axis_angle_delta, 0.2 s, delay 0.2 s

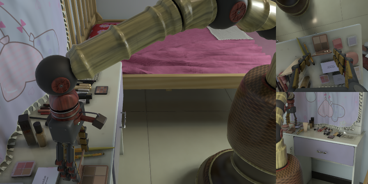R 322 781 77, 0 0 -100, -57 82 0, 86. Camera -75 952 607, 56 -57 -59, -72 -70 0

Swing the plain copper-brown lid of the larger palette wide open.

position: -0.2 -0.3 0.5; rotation: 0.69 -0.72 0.00 17.4
